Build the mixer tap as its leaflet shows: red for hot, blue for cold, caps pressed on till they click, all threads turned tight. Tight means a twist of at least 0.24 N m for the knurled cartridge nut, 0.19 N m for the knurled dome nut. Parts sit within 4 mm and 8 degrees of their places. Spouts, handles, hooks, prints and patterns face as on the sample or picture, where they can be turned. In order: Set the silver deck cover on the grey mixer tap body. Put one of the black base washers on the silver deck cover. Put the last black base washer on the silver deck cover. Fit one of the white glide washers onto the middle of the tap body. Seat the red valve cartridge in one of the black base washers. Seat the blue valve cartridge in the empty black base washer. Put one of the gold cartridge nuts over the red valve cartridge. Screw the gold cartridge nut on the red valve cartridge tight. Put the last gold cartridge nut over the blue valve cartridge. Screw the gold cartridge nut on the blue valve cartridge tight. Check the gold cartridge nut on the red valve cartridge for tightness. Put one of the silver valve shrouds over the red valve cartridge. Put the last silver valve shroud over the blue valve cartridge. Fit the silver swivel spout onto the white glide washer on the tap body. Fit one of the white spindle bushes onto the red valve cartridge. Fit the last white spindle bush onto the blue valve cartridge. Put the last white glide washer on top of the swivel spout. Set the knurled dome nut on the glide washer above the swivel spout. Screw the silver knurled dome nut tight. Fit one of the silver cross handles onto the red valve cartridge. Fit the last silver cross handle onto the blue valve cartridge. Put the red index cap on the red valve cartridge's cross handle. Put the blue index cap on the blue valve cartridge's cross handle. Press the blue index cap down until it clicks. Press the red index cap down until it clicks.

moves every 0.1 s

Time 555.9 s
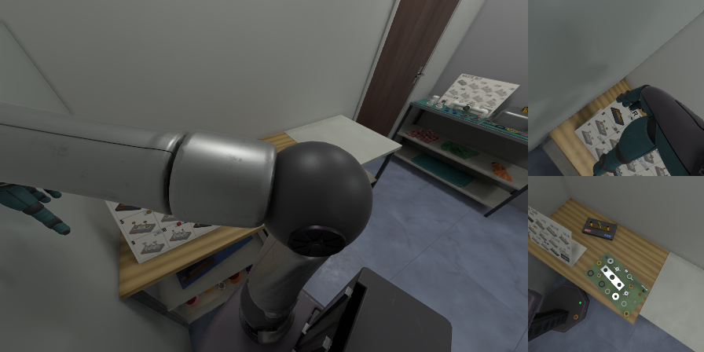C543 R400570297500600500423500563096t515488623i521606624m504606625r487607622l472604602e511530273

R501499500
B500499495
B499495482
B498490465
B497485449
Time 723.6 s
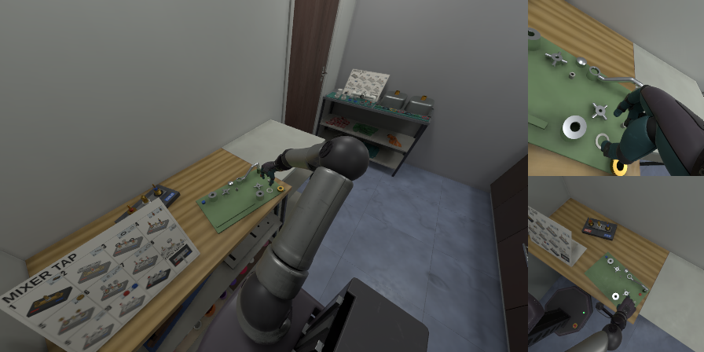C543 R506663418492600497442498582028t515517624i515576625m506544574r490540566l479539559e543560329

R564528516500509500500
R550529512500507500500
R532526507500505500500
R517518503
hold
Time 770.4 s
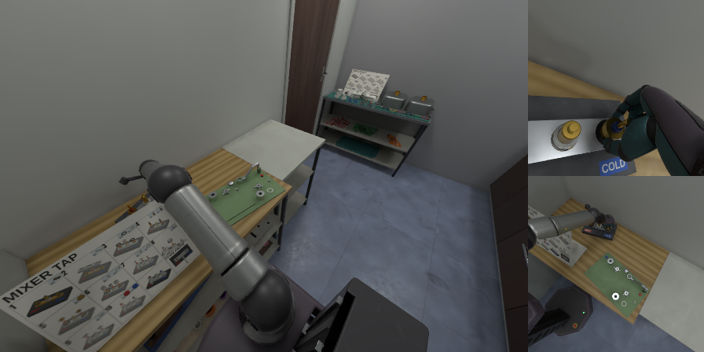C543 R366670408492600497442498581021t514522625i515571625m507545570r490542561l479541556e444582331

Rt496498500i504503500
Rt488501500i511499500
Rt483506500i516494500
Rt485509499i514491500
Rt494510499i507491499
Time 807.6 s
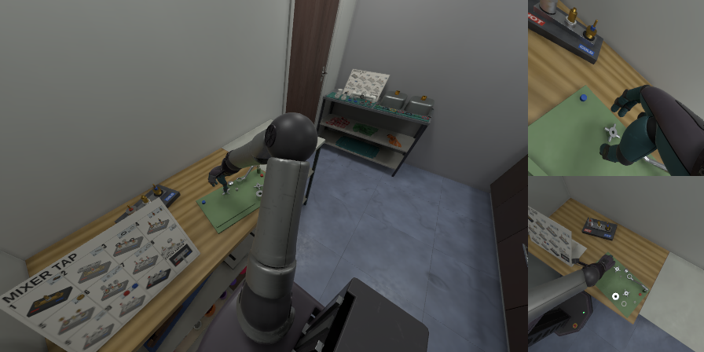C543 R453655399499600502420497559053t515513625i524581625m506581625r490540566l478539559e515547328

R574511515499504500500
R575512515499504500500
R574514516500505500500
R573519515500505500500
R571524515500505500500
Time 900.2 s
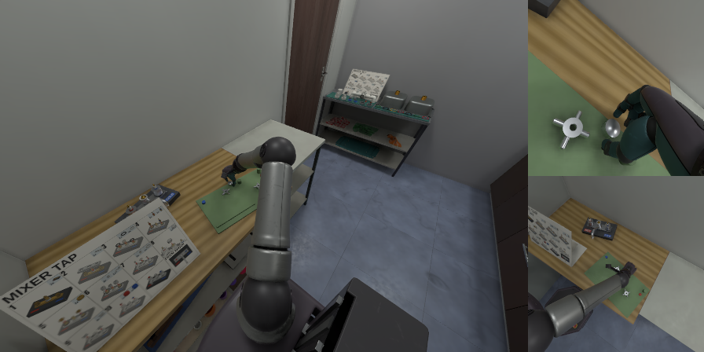C543 R452680432498600502425497567025t515519624i515574625m506544574r490540566l478539559e510575354

hold
R500501499500500499500
hold
hold
hold
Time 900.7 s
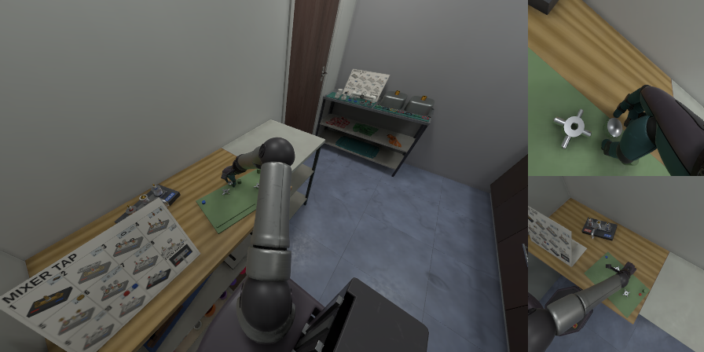C543 R452682432499600501425498567025t515519624i515574625m506544574r490540566l478539559e509576354

Rt500506500i500496500
R501499499
Rt500506500i500496500
Rt500505500i500496500
Rt500505500i500496500
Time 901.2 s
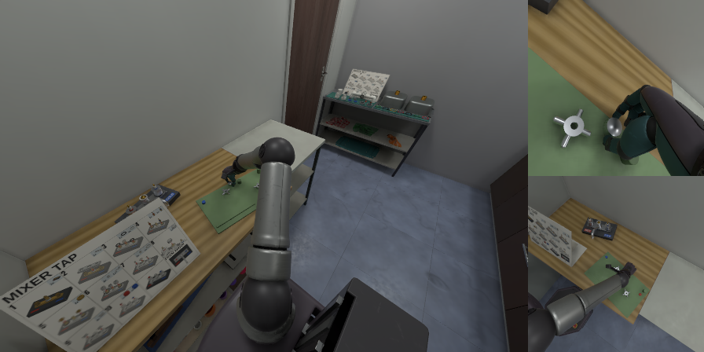C543 R452682432499600501425498567016t515526625i515570625m506544574r490540566l478539559e509576354

Rt500504500i500496500
Rt500501500i500499500
Rt500506498i500494498m500500499r500500499
Rt500512497i501489497m500500497r500500497l501500497
Rt501515496i502486496
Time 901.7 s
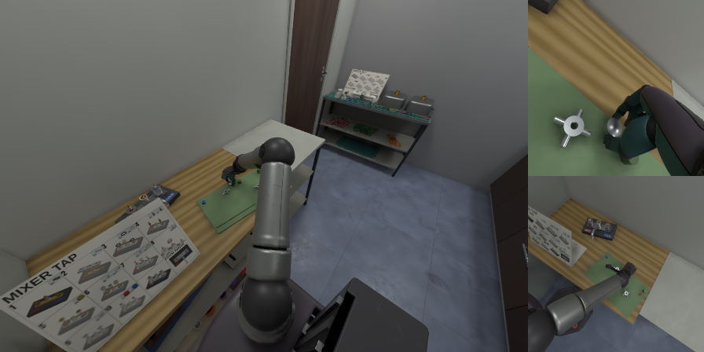C543 R452682432499600501425498567013t515528624i515567625m506544572r490540564l479539558e509576354

R500498499i502487497m500500497r500500497
R500493499m500500497r500500497l501500498
R500487499m500500497l501500498
R500480499m500500497r500500497l500500498
R500477499i501486496m500500497l500500498
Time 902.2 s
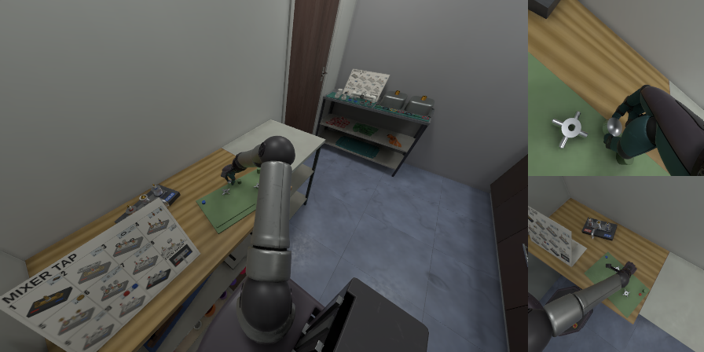C543 R452679432499600501425498566012t515528624i516567625m506544568r490540561l479539555e509574353

R500476499m500500497r500501497l500500498
R500478499
R500484498m500500497r500501498l500501498
hold
hold
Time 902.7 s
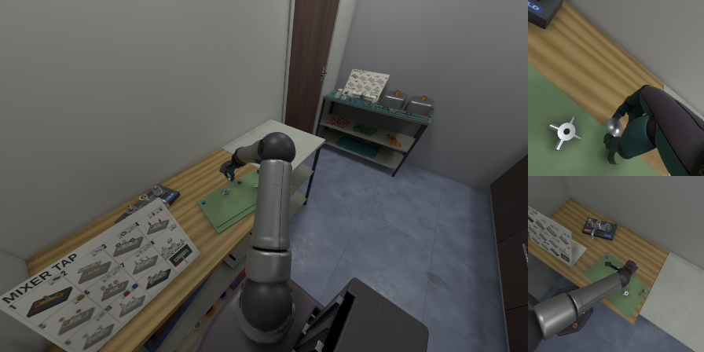C543 R452672432499600501425498566012t515528624i515567625m506544563r490541557l479540552e508570351

Rm500501499r499501499l500501499
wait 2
R490487495r500502499l500501500
R478476490
R461470482
R449470477
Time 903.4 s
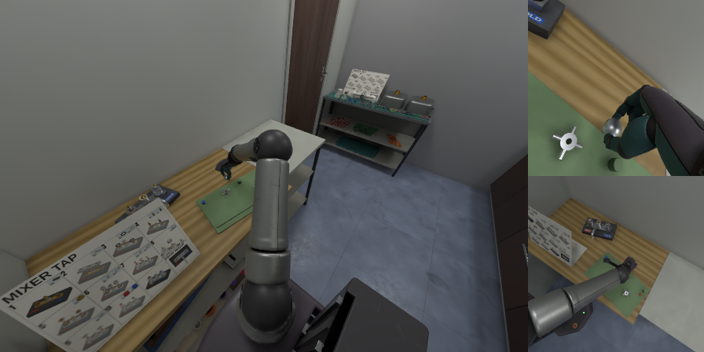C543 R448668430499600501425498567013t515528624i515567625m506545562r490543556l478542551e505566348

R441475473
R437479472
R435483470
R434485470
R434486470
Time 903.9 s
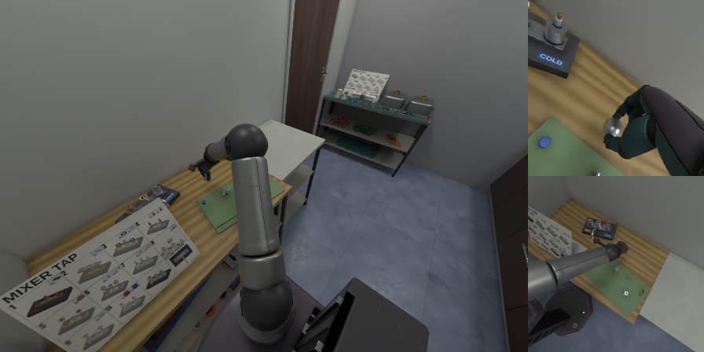C543 R423659419499600501425498567013t515528624i515567625m506545562r490543556l478542551e488559341

R434487470
R434489470
R434491470
R434492470
R434493470
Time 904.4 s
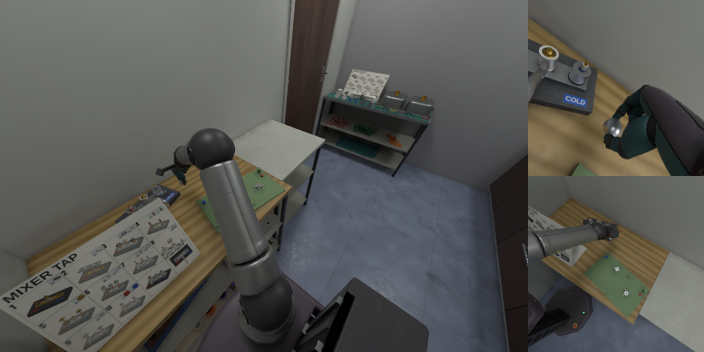C543 R402657410499600501426498567013t515528624i515567625m506545562r490543556l478542551e472559335

R434494470
R434496470t500514496
R434498470
R434500471
R439505473
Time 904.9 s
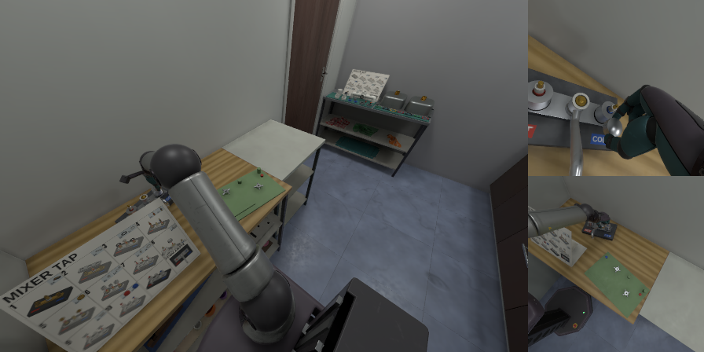C543 R373655398499600501426498567013t515528624i515567625m506545562r490543556l478542551e454565326

R448509476501500501500
R465508483
hold
hold
R500500499
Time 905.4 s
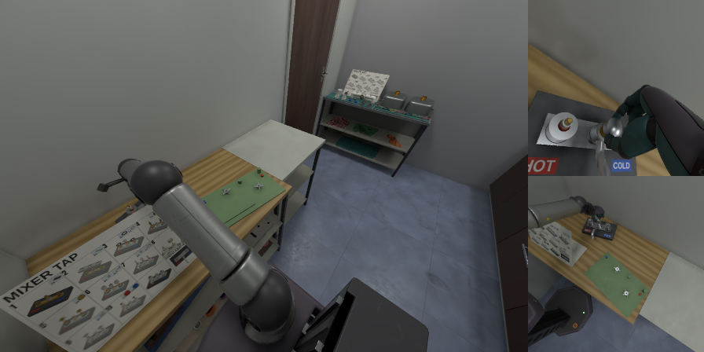C543 R359658392498600502426498567013t515528624i515567625m506545562r490543556l478542551e445571322

R501500500
hold
hold
hold
R502499501
R503499501
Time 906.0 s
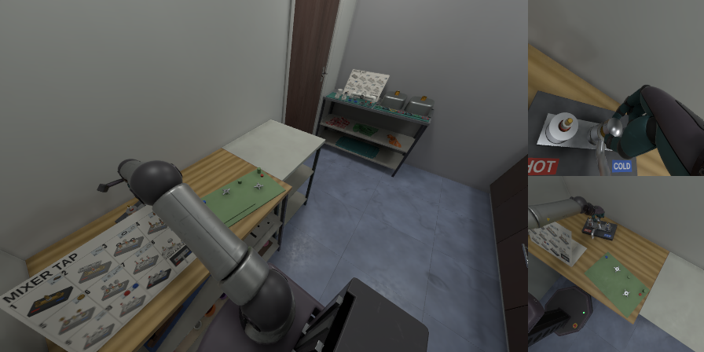C543 R359658392498600502426497567013t515528624i515567625m506545562r490543556l478542551e445571322

hold
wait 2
R501499500
R501501500499500500500
R501504499499500499500
R501506499
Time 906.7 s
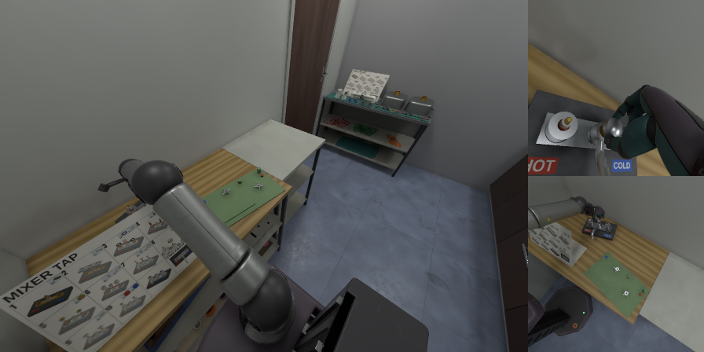C543 R360659392499600501426498567013t515528624i515567625m506545562r490543556l478542551e445571322

R501506499
R501506500
R501505500
hold
hold
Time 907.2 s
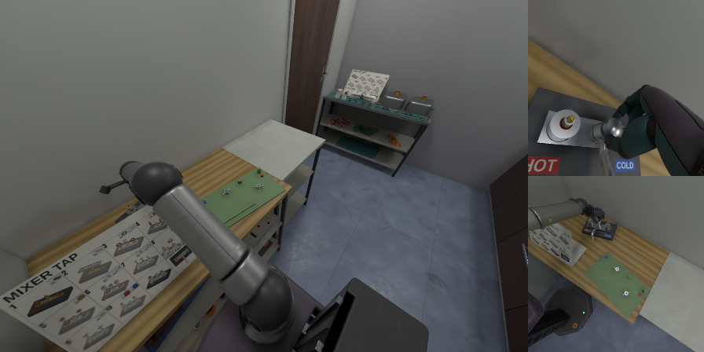C543 R359661392499600501426499567012t515529624i515567625m506545562r490543556l478542551e444573323

hold
Rt501507498i501493498m500500501r500500501l500500501
Rt500496500i500504500m500500502r500499502
Rt498495500i501504500m500500503r500499502l500499502
Rt493497500i507503500r500499502
Rt487502500i512498500m500500502r500500502l501499502
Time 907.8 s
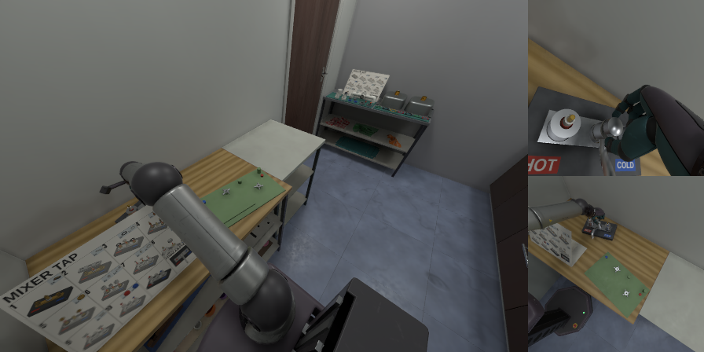C543 R360662392499600501426499567018t510524624i519571625m506545565r490542558l478541553e444573323

R501499500t485507500i515494500m500499502
Rt489509500i510492500r500500501
Rt498509500i503491499m500500502r500500501l500500501
Rt506511499i496489498
Rt510512499i493488497r500500501l500500501
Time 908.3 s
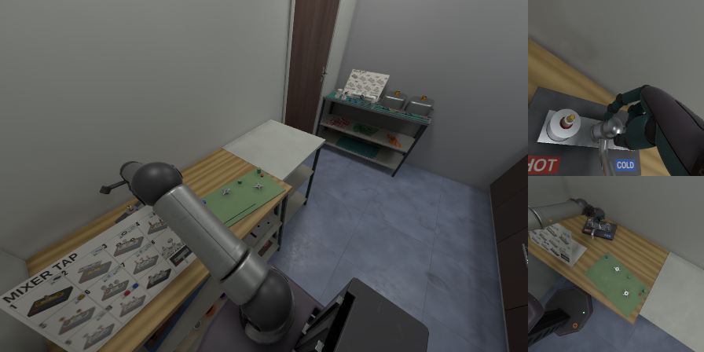C543 R360662392499600501426499567003t499535624i530560625m506544568r490542560l478541555e444573323

Rt511508500i494491498
Rt511508499i494492497
Rt512508499r500500501
Rt512509498i494492497m500500501
Rt512510497i494492496
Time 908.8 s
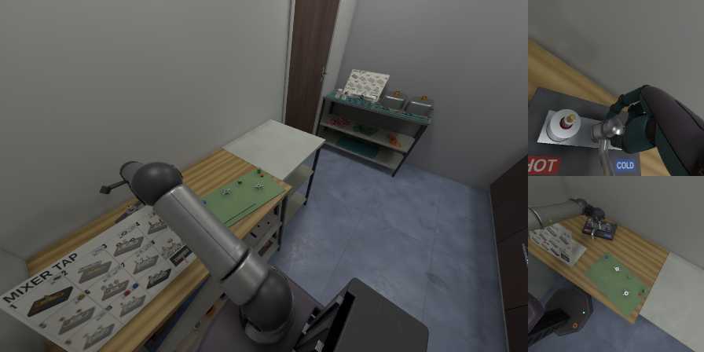C543 R359662392499600501426499567008t504531625i525563625m506545569r490542561l478541555e444573323

Rt512511496i493491496
Rt512512496i494490496l500500501
Ri495489496
Rt509513496i497488497
Rt502499500i497501500
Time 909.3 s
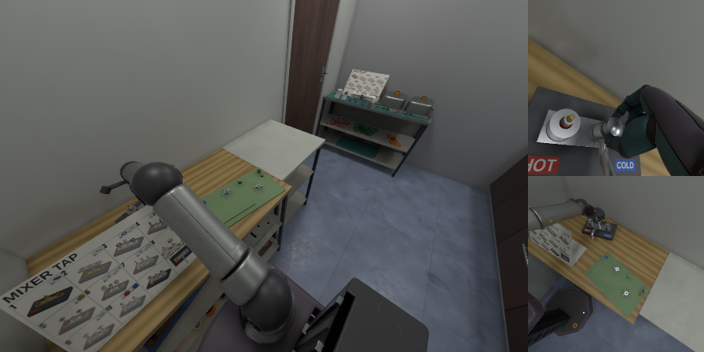C543 R360662392499600501426499567012t514528625i516567625m506545569r490542562l478541556e444573323

Rt501496500i499504500
Rt500496500i500504500
Rt496498500i504502500
Rt489501500i510499500
Rt484505500i514495500
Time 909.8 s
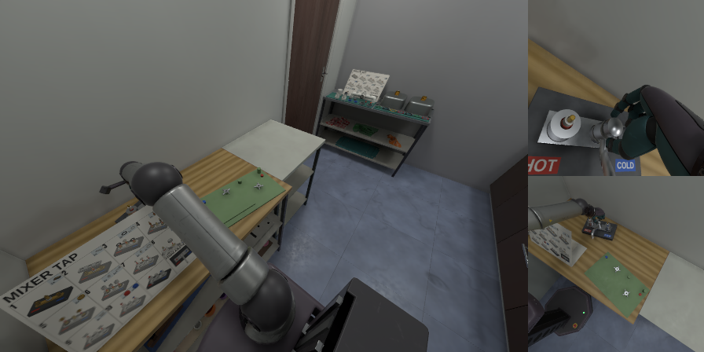C543 R359662392499600501426499567017t507525625i523570625m506545569r490542562l478541556e444573323

Rt486508500i513492500
Rt494509499i506492499
Rt504511499i498490498
Rt510513499i494488497
Rt512508500i494491498
